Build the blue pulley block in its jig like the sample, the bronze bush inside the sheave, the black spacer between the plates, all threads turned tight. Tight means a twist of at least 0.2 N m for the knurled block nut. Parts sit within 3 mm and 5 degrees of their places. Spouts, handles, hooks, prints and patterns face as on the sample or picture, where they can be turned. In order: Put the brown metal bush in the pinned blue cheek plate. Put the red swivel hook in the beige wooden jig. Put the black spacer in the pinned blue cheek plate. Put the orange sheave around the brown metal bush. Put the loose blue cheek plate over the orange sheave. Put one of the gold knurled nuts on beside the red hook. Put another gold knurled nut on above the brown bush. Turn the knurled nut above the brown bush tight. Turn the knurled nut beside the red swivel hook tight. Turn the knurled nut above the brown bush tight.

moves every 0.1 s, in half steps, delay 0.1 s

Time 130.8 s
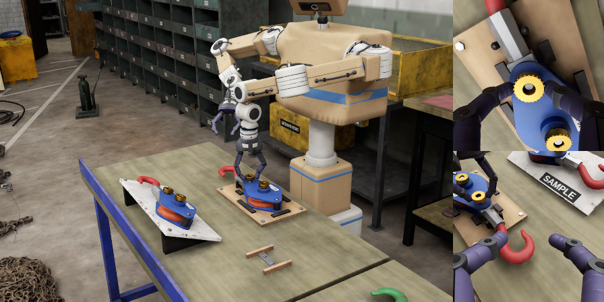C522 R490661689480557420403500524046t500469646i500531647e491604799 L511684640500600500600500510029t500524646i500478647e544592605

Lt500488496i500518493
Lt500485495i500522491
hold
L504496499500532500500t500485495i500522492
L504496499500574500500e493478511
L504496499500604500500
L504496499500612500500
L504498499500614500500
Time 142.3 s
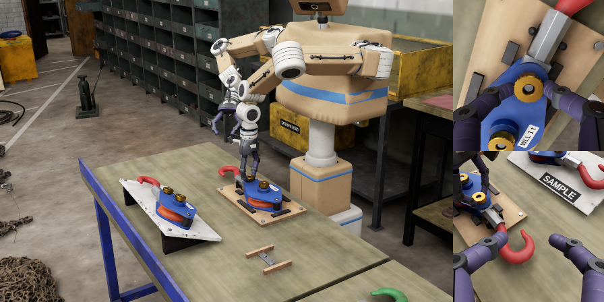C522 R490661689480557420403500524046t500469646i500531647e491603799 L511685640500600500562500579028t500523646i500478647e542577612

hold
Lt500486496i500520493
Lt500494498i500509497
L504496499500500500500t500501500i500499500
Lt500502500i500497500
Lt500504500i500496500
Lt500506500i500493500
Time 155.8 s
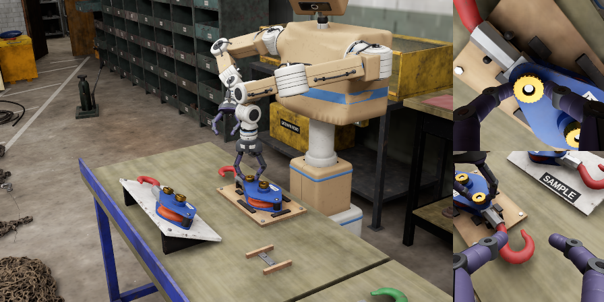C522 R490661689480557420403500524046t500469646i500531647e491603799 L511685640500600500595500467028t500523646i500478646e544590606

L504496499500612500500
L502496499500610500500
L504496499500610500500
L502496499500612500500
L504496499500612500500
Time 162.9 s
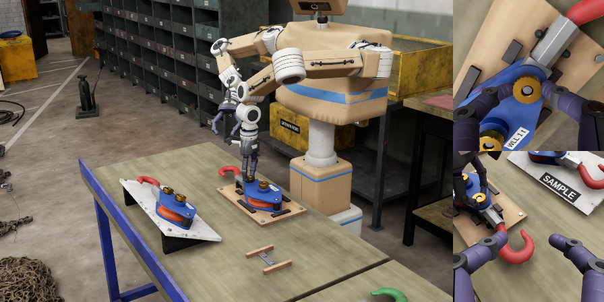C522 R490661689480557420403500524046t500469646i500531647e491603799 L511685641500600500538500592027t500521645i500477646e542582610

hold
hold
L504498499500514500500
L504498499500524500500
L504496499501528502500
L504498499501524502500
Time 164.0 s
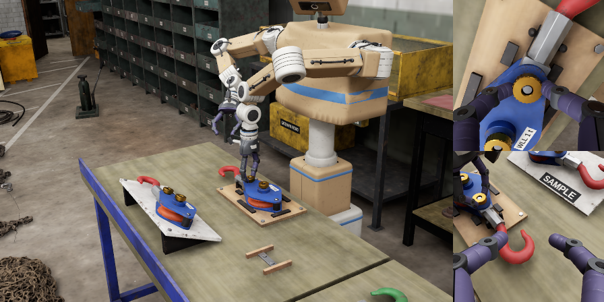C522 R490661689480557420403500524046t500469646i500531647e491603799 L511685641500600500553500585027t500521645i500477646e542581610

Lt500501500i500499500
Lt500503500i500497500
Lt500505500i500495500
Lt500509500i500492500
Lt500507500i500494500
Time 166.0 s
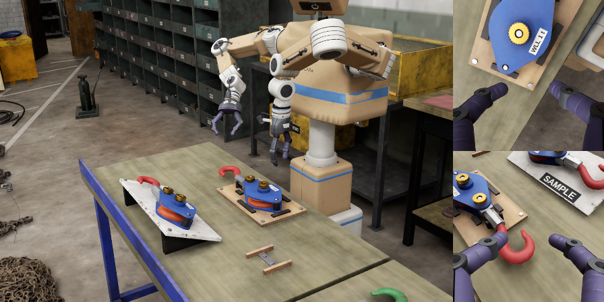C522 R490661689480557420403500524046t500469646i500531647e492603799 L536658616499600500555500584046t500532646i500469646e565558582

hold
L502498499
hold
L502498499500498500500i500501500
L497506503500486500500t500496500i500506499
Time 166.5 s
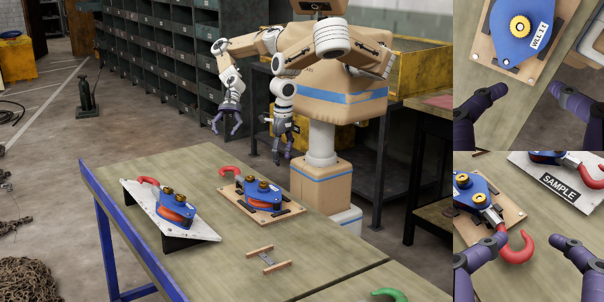C522 R490661689480557420403500524046t500469646i500531647e492603799 L537658615500600500554500584046t500532646i500469646e567557580

L485516507500470500500t500500501i500501500
L469530514500442500500t500496499i500506499e466526519
L458542519500420500500t500501500i500498501e456540526
L450552522500404500500e451552530
L448556522501402502500
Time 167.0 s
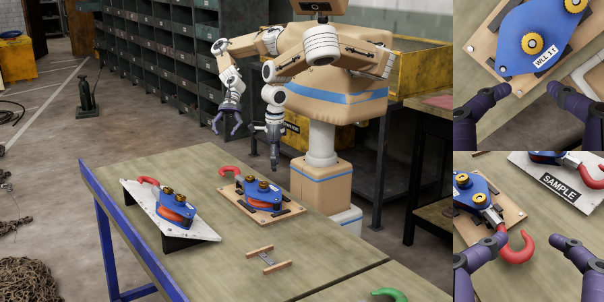C522 R490661689480557420403500524046t500469646i500531647e491604799 L530665618501600500513500599040t500529646i500472646e561563584

L459562517501420502500
L476564512501452502500
L491554505501478502500
L501538502499492503500
L504518499
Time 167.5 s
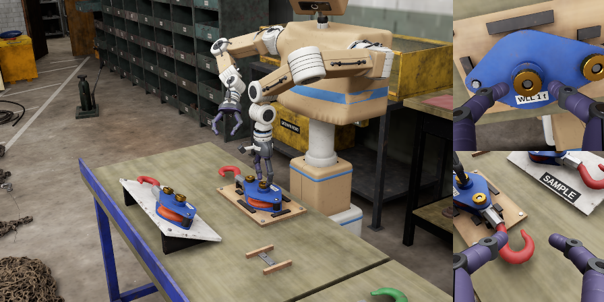C522 R490661689480557420403500524046t500469646i500531647e492603799 L522680622501600501463500593044t500530646i500470647e552577590

L504506499
hold
hold
Lt500495500i500506500
L502496499
Lt500495500i500506500
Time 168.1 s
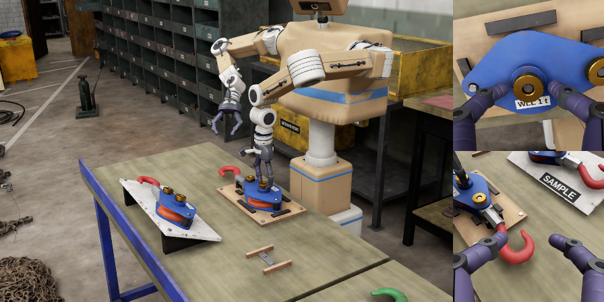C522 R490661689480557420403500524046t500469646i500531647e492603799 L522682621500600500463500593042t500529646i500471647e552579590

Lt500495500i500506500
L502498499t500495500i500506500
Lt500499500i500502499
Lt500492497i500514495
Lt500483493i500527488
L502498499500502500500t500477490i500536483
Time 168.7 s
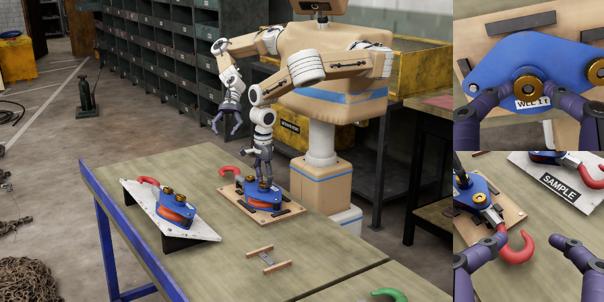C522 R490661689480557420403500524046t500469646i500531647e492603799 L522682621500600500463500593029t500523646i500477647e552579590

L502496499500512500500i500535483
L503496501500524500500t500478491
L503496501500530500500
L503496501500530500500
L502496499500520500500
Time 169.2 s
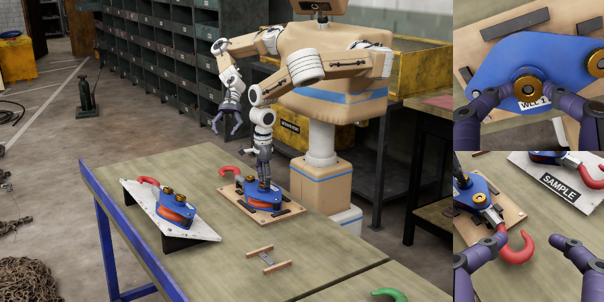C522 R490661689480557420403500524046t500469646i500531647e492603799 L522682621500600500478500598027t500522645i500478646e551579591

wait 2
Lt500483494i500527489
Lt500494498i500510497
Lt500501500i500499500
Lt500503500i500497500
Lt500505500i500496500
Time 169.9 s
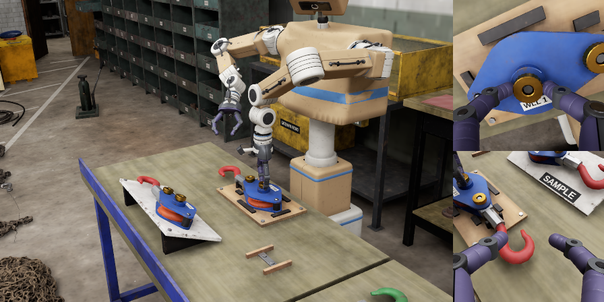C522 R490661689480557420403500524046t500469646i500531647e492603799 L522682621500600500483500599029t500523645i500477647e551578591

Lt500509500i500492500
Lt500506501
Li500496500
L504496499t500501500
L504484501
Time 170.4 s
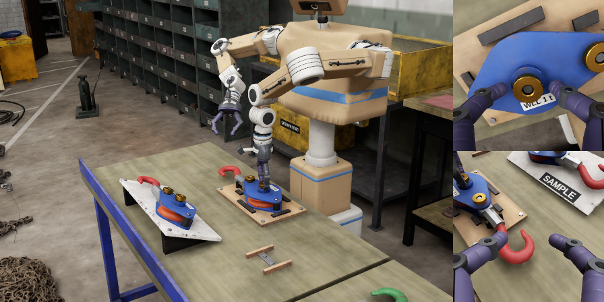C522 R490661689480557420403500524046t500469646i500531647e492603799 L522682621500600500484500599046t500531646i500469647e551578591

L506470498
L514450490
L526436477
L547434456
L566442437
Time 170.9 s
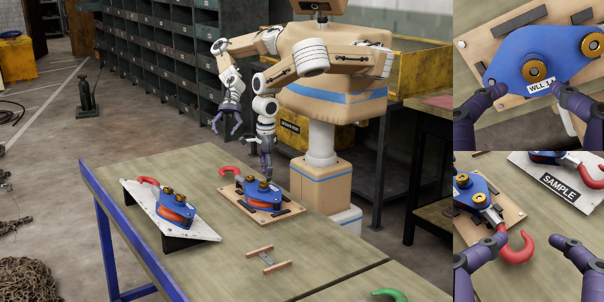C522 R490661689480557420403500524046t500469646i500531647e492603799 L525671618500600500484500599046t500532646i500469647e555571588

L575446431502500499500e581456437
L577448430e589458443
L572452434
L567454439
L551466455
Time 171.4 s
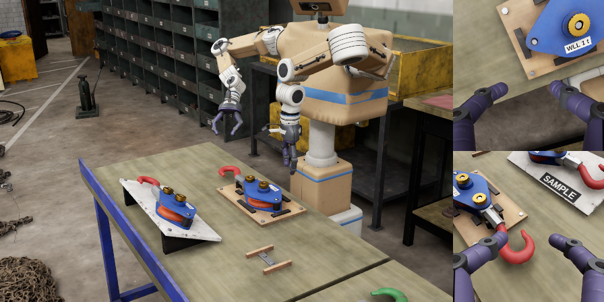C522 R490661689480557420403500524046t500469646i500531647e492604799 L543658601499600500484499599046t500532646i500469647e576560572

L533478471
L515488487
L505494496
hold
hold
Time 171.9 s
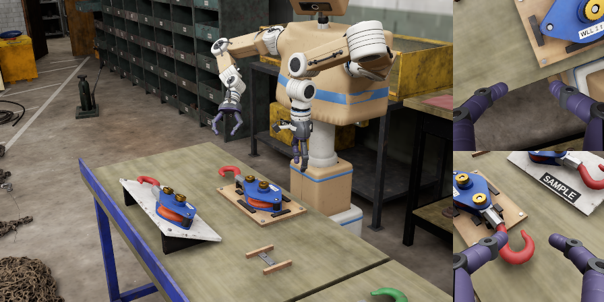C522 R490661689480557420403500524046t500469646i500531647e491603799 L548655596500600500484500599046t500532646i500469647e587558568

hold
hold
hold
hold
hold
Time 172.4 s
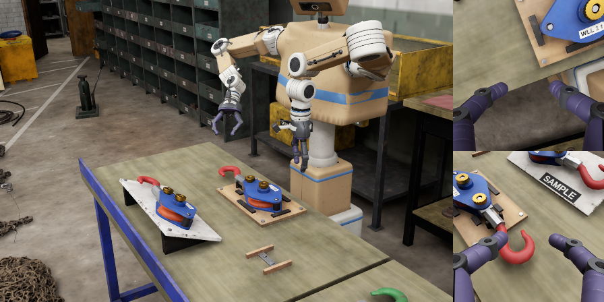C522 R490661689480557420403500524046t500469646i500531647e491603799 L548655596500600500484500599046t500532646i500469647e586558568

hold
hold
hold
hold
hold
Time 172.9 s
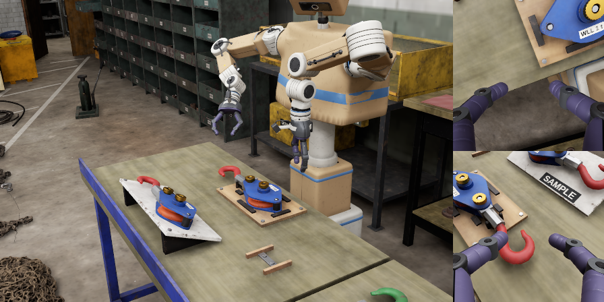C522 R490661689480557420403500524046t500469646i500531647e491603799 L548655596500600500484500599046t500532646i500469647e586558568

done
